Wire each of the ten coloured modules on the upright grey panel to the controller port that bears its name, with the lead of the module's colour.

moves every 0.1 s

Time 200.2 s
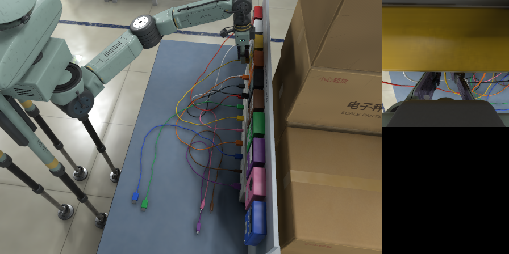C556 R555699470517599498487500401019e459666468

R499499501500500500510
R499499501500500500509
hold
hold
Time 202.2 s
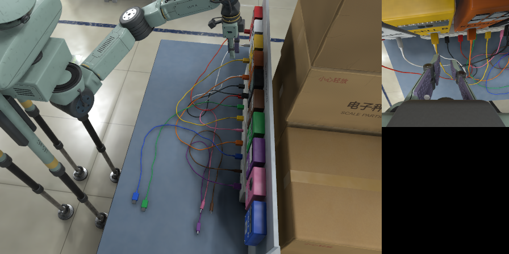C556 R543688466517599496476500403024e449662475

R489498448500514501500
R492500446500513501500e506501496
R493501447500512501500e507499494
R492501446499512501500e509500493
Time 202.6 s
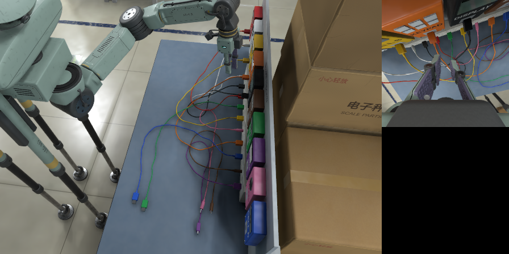C556 R537687441515599494454501411021e450661473

R492501449499512501500e512501491
R493500446499513501500e513500489
R493500446500512500500e515499487
R492500448500512500500e517500485
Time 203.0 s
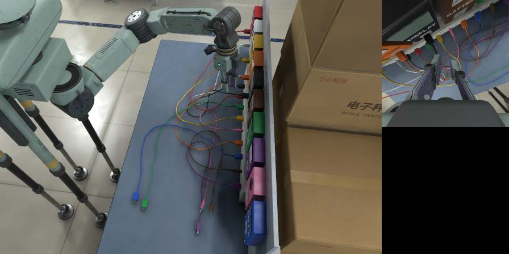C556 R534687418513599491439501421021e456661469

R492501447500512501500e517499483
R493501448500512501500e517497481
R492500447500512500500e518497479
R492500448499512500500e519499477
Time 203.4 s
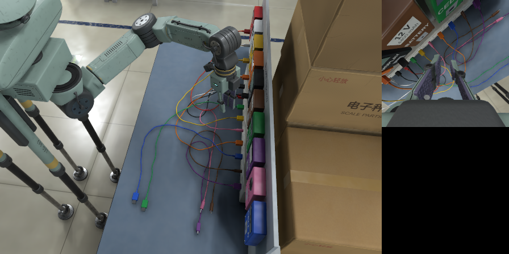C556 R530687394511599490426501433021e464660460

R492500448499512500500e519499475
R493500449500512500500e519499473
R493500448500512500500e519497470
R492500448500512500500e518497468
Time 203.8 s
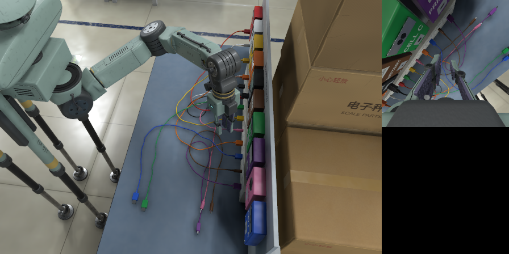C556 R527687371508599488414501448021e472659447

R492500449500512500500e517498466
R492500447499512500500e516499464
R492502447499512500500e515500462
R493505449500513500500e513501462
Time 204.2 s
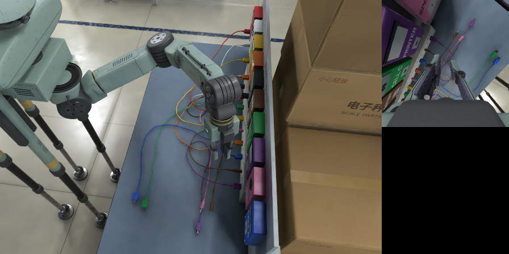C556 R523688348505599486406500465021e479658431

R493514453500514500500e512506465
R494526460500515500500e510513474
R496540476500514500500e509522488
R499548492500513500500e507527501
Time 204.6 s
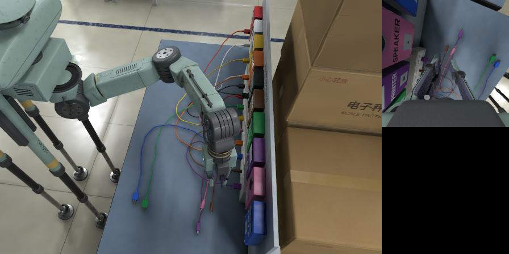C556 R520696332502599486401500484021e484663419

R500553499499512500500e505530508
R500553501499512500500e504529508
R499551501500512500500e503530507
R500548500500511500500e502528505
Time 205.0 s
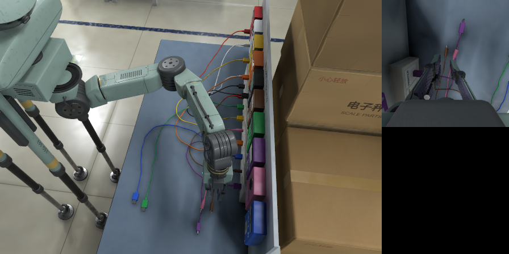C556 R520719331500599486400500502021e486676422

R500539500500508500500e501520503
R500527501500504500500
R500512501
R500504500
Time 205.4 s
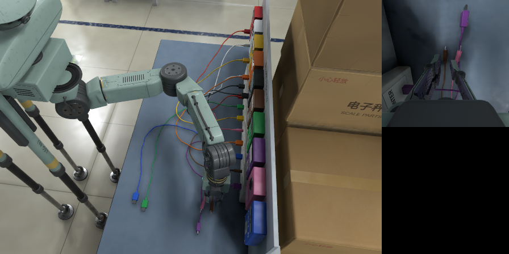C556 R520734331498599486401500513021e486683423

hold
hold
hold
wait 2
R500507500500502500500
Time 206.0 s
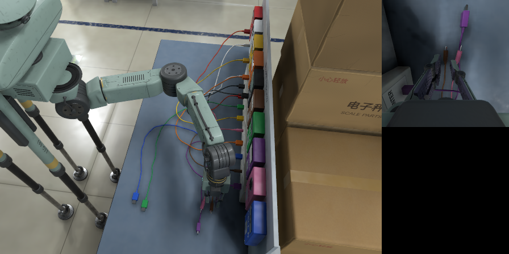C556 R520734331498599486401500512021e486683423

R500514500500503500500
R500515500500502500500
R500512500
hold
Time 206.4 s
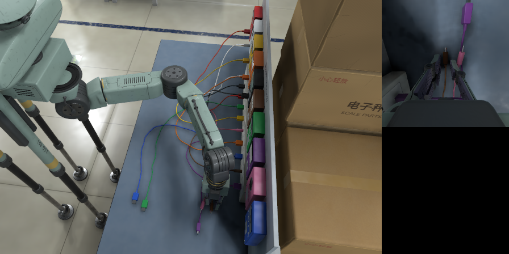C556 R520740331498599486401500515021e486687423

R500502501
R500502500500500500479
hold
hold
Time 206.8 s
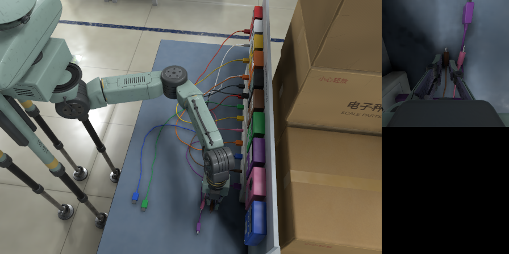C556 R520740331498599486401500515012e486687423

hold
hold
hold
hold
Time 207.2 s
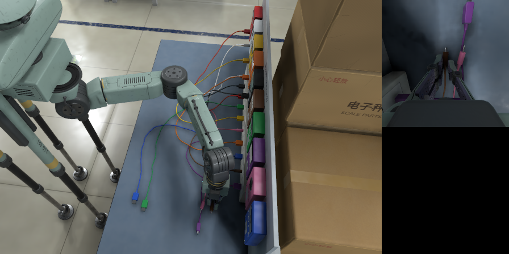C556 R520740331498599486401500515011e486687423

hold
R499489500
R499475500500497501500e500484499
R500461500500491500500e499477500
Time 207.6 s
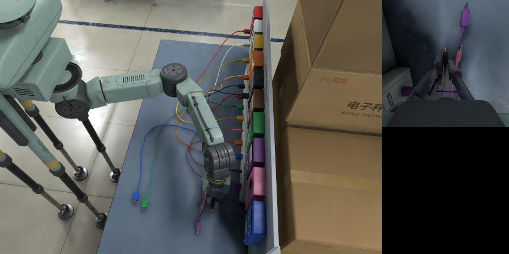C556 R520733331498599486401500512011e486684423

R500453500500485500500e498472499
R500450500501482500500
R501447500500481500500
R500447500500482500500e496470494
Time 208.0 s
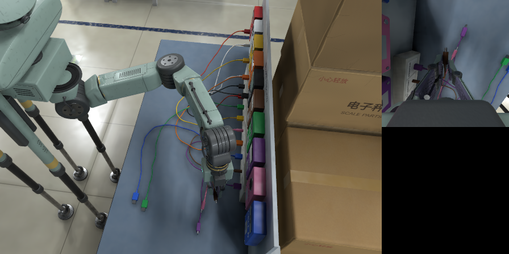C556 R520713331502599486401500488011e485672422

R500449501500482500500e495469493
R501453505500481500500e494473496
R502460512500481500500e492476503
R504472525500482501500e491482515
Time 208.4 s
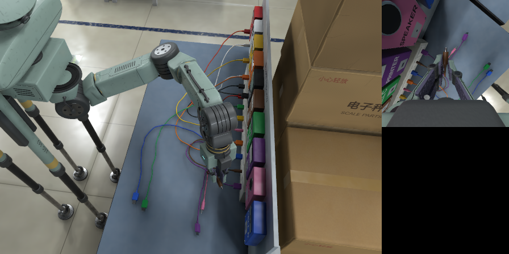C556 R521691335506599487410500457011e482659421

R505483536500482500500e490489526
R505493544500481500500e489495533
R505499546501481501500e487498535
R506502549501482501500e486499534
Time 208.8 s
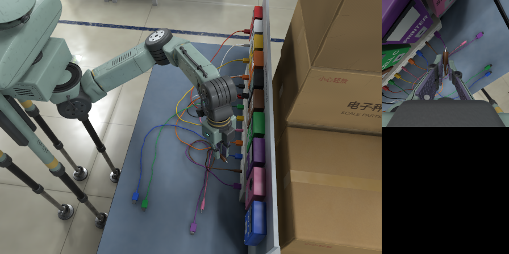C556 R523688355509599490425500433011e477656434

R507503551500482500500e483500536
R507502552500481500500e482501535
R507502552501481500500e482500531
R507503551501482500500e481500529
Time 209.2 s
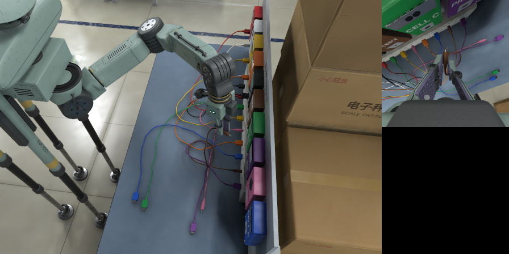C556 R526689375512599492444500417011e470657450

R507503550500481500500e481501527
R508504547500481501500e483501522
R512508540500482501500e488503516
R519516527501482500500e497504506
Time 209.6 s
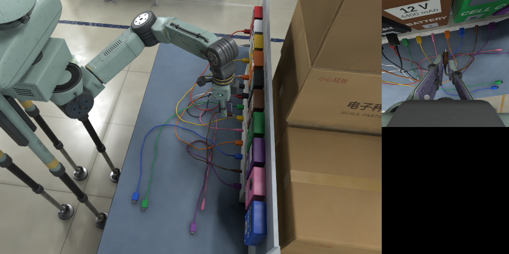C556 R531692397513599496474499404011e462658460

R526521515501484500500
R525518504501490500500
R520512499500495499500
R511505498500498499500
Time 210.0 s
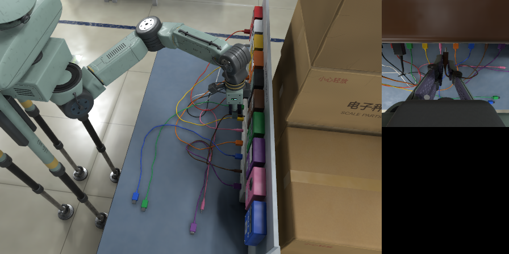C556 R540699398513599498487500401011e466661457

hold
hold
hold
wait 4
R501500499
